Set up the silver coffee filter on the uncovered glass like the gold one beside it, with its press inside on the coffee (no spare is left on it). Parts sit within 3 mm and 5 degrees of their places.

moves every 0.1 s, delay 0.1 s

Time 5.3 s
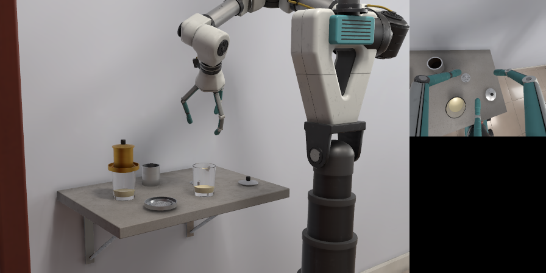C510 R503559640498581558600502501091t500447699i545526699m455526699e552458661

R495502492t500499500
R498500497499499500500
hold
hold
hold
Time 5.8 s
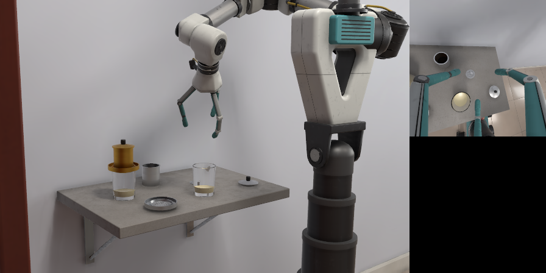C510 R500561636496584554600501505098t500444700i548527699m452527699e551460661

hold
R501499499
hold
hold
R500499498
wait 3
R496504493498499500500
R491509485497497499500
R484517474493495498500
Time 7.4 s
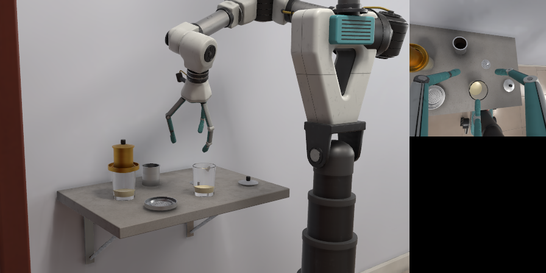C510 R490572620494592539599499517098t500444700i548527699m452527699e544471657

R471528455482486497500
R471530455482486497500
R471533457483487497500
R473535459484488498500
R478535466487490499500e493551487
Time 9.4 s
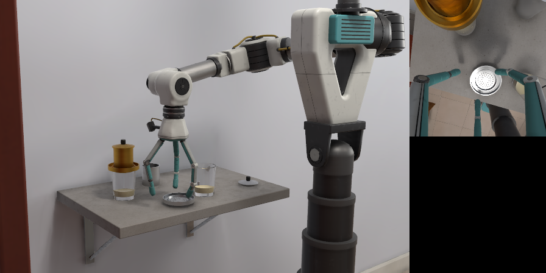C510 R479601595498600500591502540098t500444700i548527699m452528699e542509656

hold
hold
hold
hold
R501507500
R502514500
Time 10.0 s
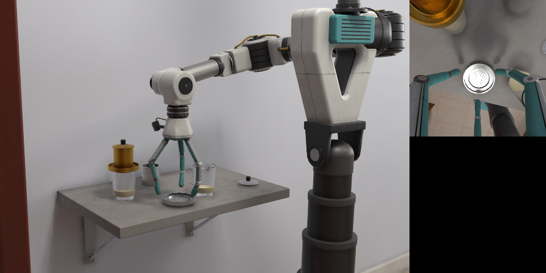C510 R481601598500600500592500538098t500444700i548527699m452528699e543508658

R502517500
R501515500
R500510500
hold
hold
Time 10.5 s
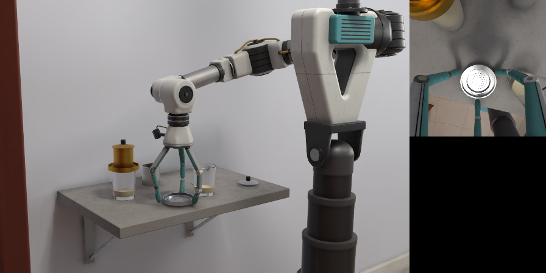C510 R482607598500600500592500538098t500444700i548527699m452528699e543512658

Rt500503500i497499500m503499500
Rt500505500i496497500m504498500
Rt500505500i496497500m504497500
Rt500505500i496497500m504497500
Rt500505500i495498500m504497500
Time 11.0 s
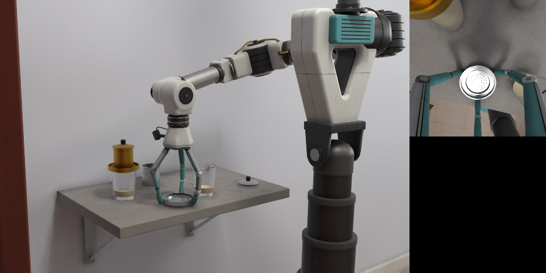C510 R482608598500600500592500538089t500449700i544525699m456525699e543512658

Rt500503500i496498500
Rt500508499i489494499m511494499
Rt500513498i483490498m518490498
Rt500514498i482489497m519489497
Ri482489497m519489497
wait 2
R501489499
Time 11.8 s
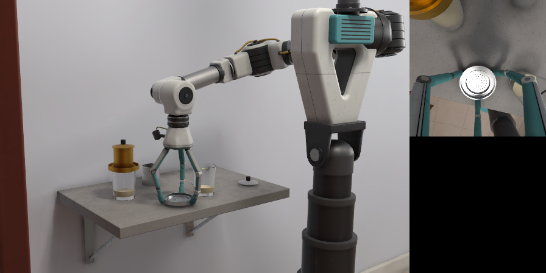C510 R482608598500600500592500538084t500453699i542524699m457525699e543512658

R501478499
R500461499
R500451500
R501447501
R505450504
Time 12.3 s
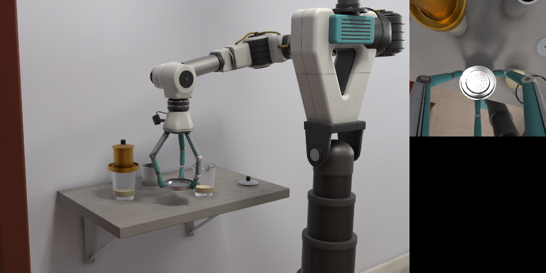C510 R482594598500600500592500538084t500453699i542524699m457525699e543506659

R514454514
R524458526
R533470538
R538484544i481490497
R536502541
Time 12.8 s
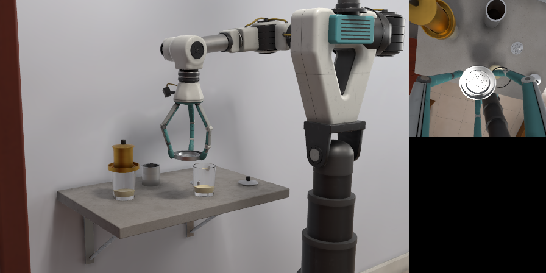C510 R490577608500600500592500538084t500453699i542524699m457525699e550495669

R529514533
R519520521
R509519510
R503513503
R500506499
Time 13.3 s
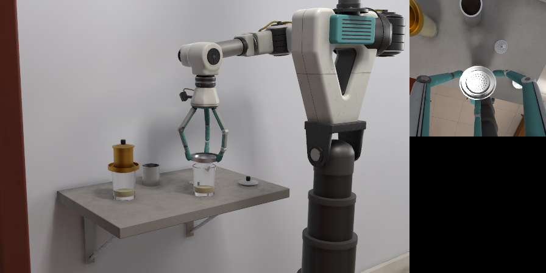C510 R500583620500600500592500538084t500453699i542524699m457525699e563497681

hold
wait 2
R499500499
R499502499
R499504499
R499505499
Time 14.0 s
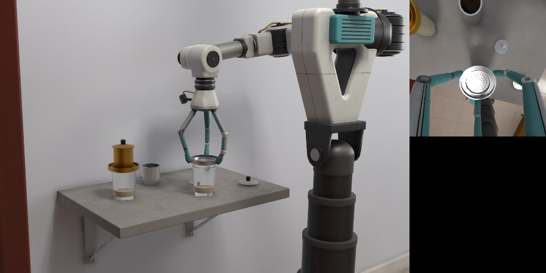C510 R500584620500600500592500538084t500453699i542524699m457525699e563498680

R499505499
R500505499
R500504498
hold
hold
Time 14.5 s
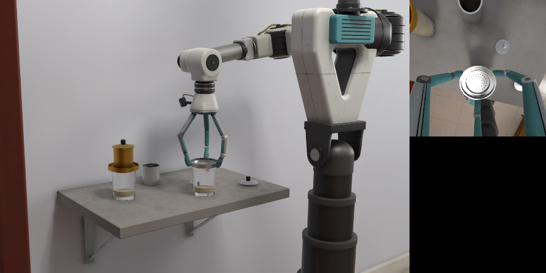C510 R500587620500600500592500538084t500453699i542524699m457525699e563499680

hold
Rt500509499i486493498m514492498
Rt500503500i495498500m505497500
Rt500499500i501500500m499500500
Rt500499500i501500500m499501500
Rt500498500i502501500m499501500
Rt500498500i502501500m498501500
Rt500495500i504502500m496502500
Ri503502500m497502500
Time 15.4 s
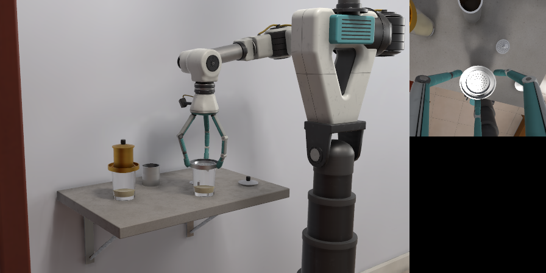C510 R500587620500600500592500538090t500449699i545526699m455526699e563499680

Ri502501500m499501500
hold
R500498499
R500491499
R498482501500502501500t500503500i498499500m502498500
R489474506500506504500t500509500i493496500m507496500
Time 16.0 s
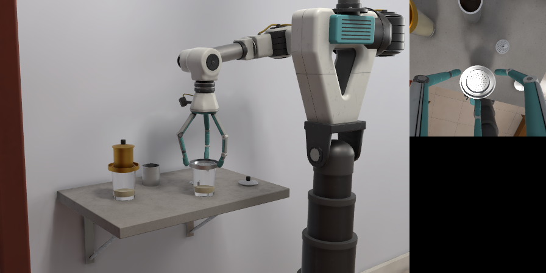C510 R500585620500600500593500538096t500446699i547527700m453528699e563499680

R478470513500510506500t500512500i490494500m510494500
R467474520500514509500t500501500i499499500m501499500
R461480525499517510500t500505499i493496499m507496499
R458488527499519511500t500502500i498499500m502499500
R459494527499519512500t500505500i496498500m504498500
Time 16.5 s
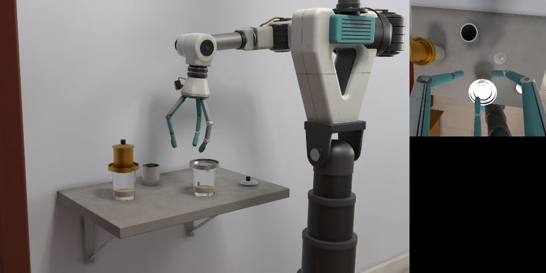C510 R489576626491600500597509523080t500454699i540523699m459523699e564494682

R459500525500519512500t500503500i496498500m504498500
R460505525500519512500t500509499i488493498m512493498
R459512525500519512500t500502500i498499500m503499500
R460518525499518512500t500498501i503502501m497502501
R464524522499516511500
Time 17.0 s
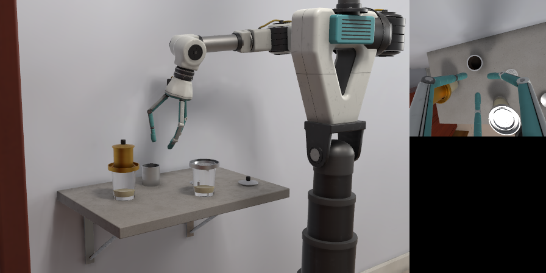C510 R468577640473596505596527492059t500463699i531518699m469518699e564496682

R471526517500513509500
R482524510500509506500m499500500
R491519504
R497512500500502502500
R500505500501501501500
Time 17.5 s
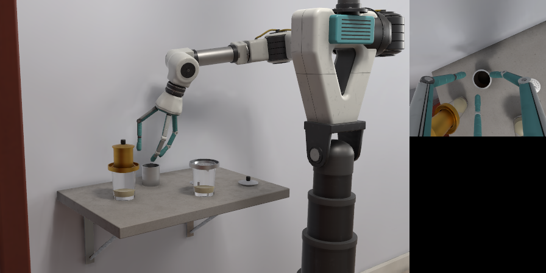C510 R458587646465593508590536477068t500460700i535520700m465520700e562503680

hold
R500499499
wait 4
R499499498
hold
hold
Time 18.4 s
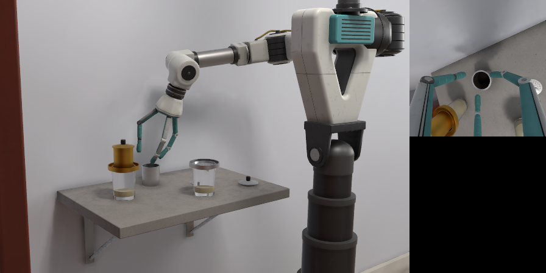C510 R458588646464593509590537477068t500460700i535520700m465520700e562504680

hold
R500507498
R500516498
R500525498
R500528498
R501525498
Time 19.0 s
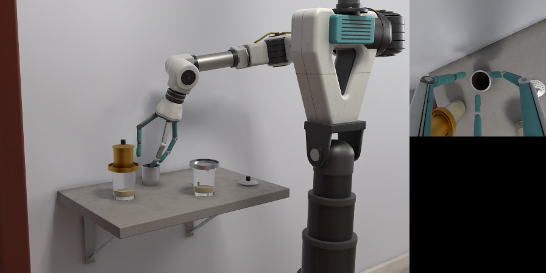C510 R458591646464593509590537477069t500460700i535520700m465520700e562506679

R500519499
R500511499
R500505499
hold
Rt500503500i497498500m503499500
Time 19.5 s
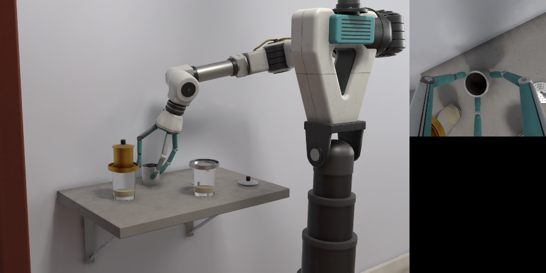C510 R458600646464593509590537477069t500460700i535520700m465520700e562511678

Rt500505500i495497500m505498500
Rt500505500m505497500
Rt500505500i495497500m504497500
Rt500505500i496497500m505497500
Rt500504499i495497499m505497499
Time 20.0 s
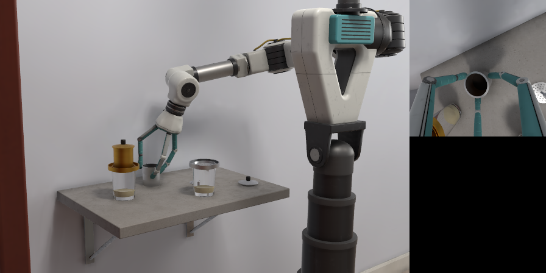C510 R458600646464593509590537477058t500465700i531518700m469518700e562511678

R500499499t500508498i489493497m511494497
Rt500513497i482489495m518490495
Ri482490495
Ri481492495
Rm518491495
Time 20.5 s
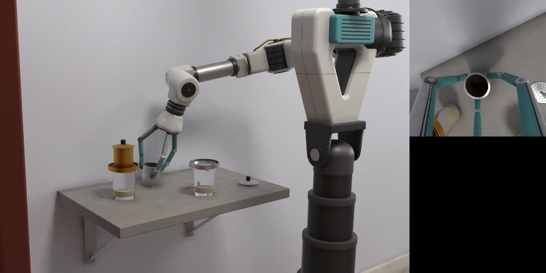C510 R458600646464593509590537477052t500469699i529516699m471516699e562511678

hold
hold
R500490499
R500480498
R504467496500499499500
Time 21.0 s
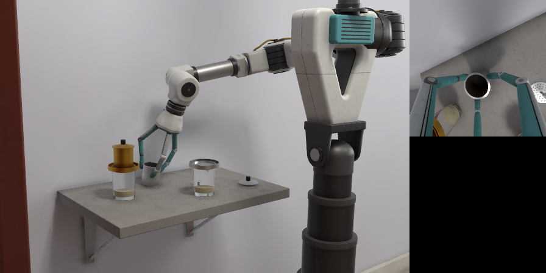C510 R458600646464593509590537477052t500469699i529516699m471516699e562511678

R510459492500498498500i482492495m519492495e505475508
R520455486500497498500e509471511
R530454479499497498500
R539457474499496497500
R544461471499496497500i481493495m519492495
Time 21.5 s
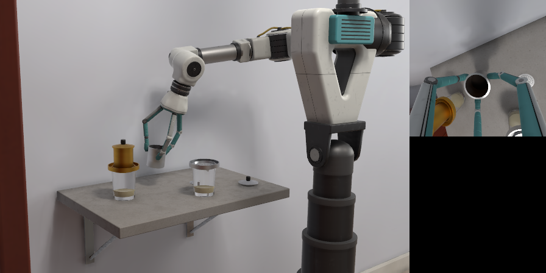C510 R463585643465593508591536479052t500469699i529516699m471516699e565500682

R548468469500496496500
R550473467500496496500
R552481466500496496500
R551489466499496497500
R545500470499497497500
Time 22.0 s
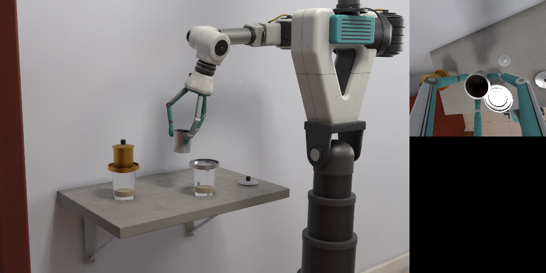C510 R485570629469595506594532485052t500469699i528517699m471517699e571491686

R536509476
R523514484500499498500
R512515491500499499500t500509498i481493495m519493495
R505510495e502503502
hold
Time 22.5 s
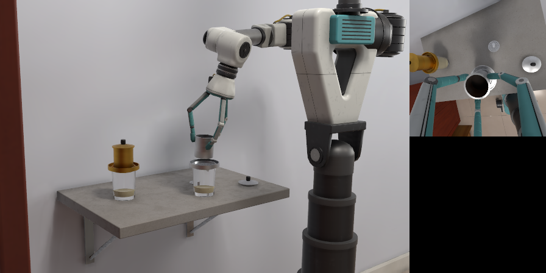C510 R500573620471596504595529487052t500470698i528517699m471517699e573492687

hold
R499500499500500499500
hold
hold
R500499498
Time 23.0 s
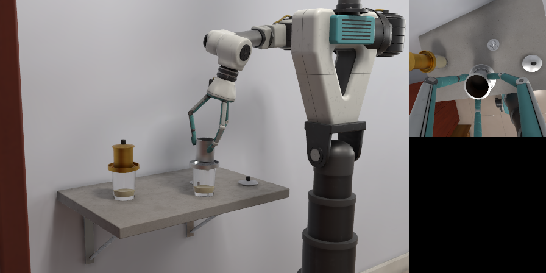C510 R500574619472596504595529488052t500470698i528517699m471517699e573492687

R499499499500500499500t500508498i480493495m520493495
R496500500499500496500
R495501500499500495500
R496503500t500507499i481494495m519494495
R498505499500500498500
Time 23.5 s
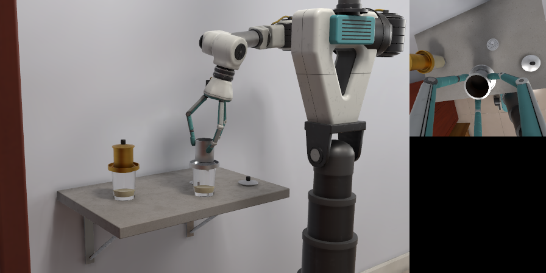C510 R500575620476597503596525487052t500470698i528517699m471517699e572492687

R500505499
R500506498i480493495m521493495
R500506498
hold
R500502499
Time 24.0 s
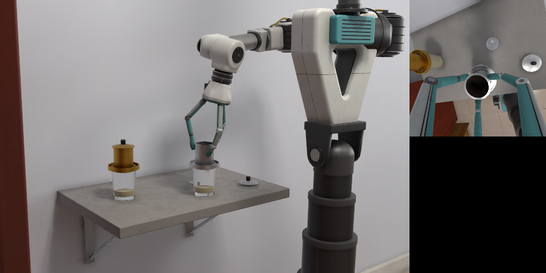C510 R499578620477597503596523487052t500470698i528518699m471518699e571494686

hold
hold
hold
Rt500505500i486495497m516495497
Rt500502500i495498499m505498499
Rt500499500i501500500m499500500
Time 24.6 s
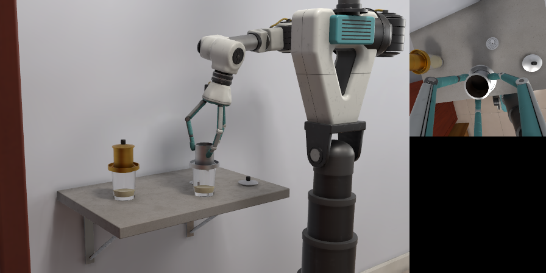C510 R500578620477597503596523487052t500470699i528518699m471518699e571494686

Ri501501500m499501500
Rt500498500i501501500m499501500
Rt500497500i501501500m499501500
Rt500493500i504502500m496502500
Rt500493500i505502500m496502500
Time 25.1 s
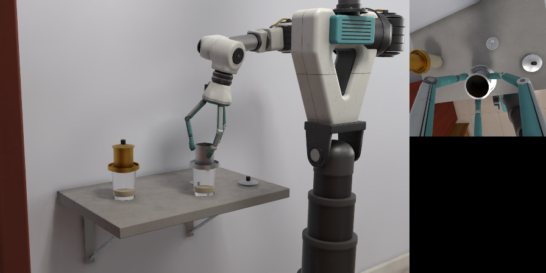C510 R500578620477597503596523487058t500467699i530519699m469519699e571494686

Ri504501500m497501500
Rt500498501
R499498498t500499501
R499493498
R499486498
R500478499
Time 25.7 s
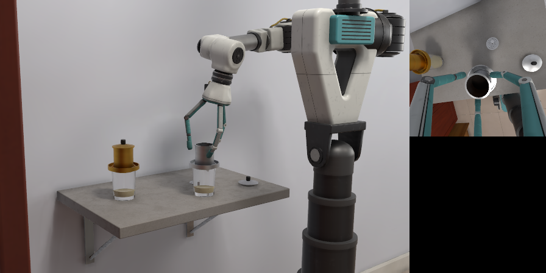C510 R499577620477597503596523487068t500460700i535521699m465520699e571494686

R500471500t500503500i498498500m502498500
R499467505500500499500t500509500i493496500m507496500
R497467511500501497500t500512500i490494500m510494500
R495472522500501496500t500512500i490494500m510494500
R493479532500501495500t500512500i490494500m510494500
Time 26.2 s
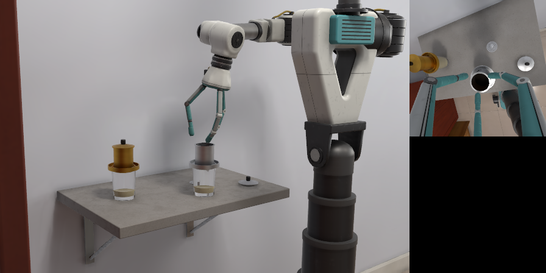C510 R499566621478597503597522487053t500468700i529517699m471517699e572488687

R492493540499501495500t500512500i490494500m510494500
R492506543499501494500t500505500i491495500m509495500
R492520541499501494500t500504500i496498500m504498500
R492529537499502494500t500503499m502499499
R493537532500502494500t500508498i494496498m506496498
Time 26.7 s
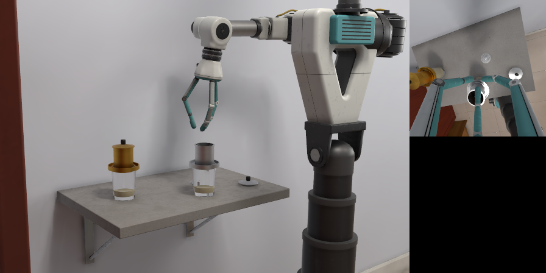C510 R497564638486599501598514485022t500482700i515509699m485509699e578488690

R494540528500502494500t500501500i499499500m501499500
R495540522500501494500t500498501
R496539516500501495500
R497538509500501496500
R498538503500501497500
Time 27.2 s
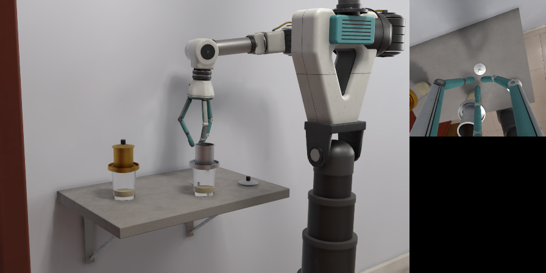C510 R495581650495600500598505483018t500485700i514508699m487507699e577498689

R499534500500501497500
R499529499
R499521499
R499515499500500499500
R500508499
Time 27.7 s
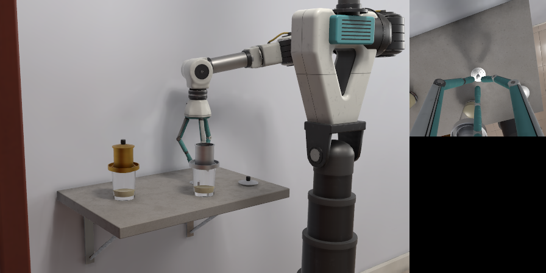C510 R494595652499600500598501482018t500484700i514508699m487507699e574505687

hold
hold
hold
R501505499e500500500
R501511499
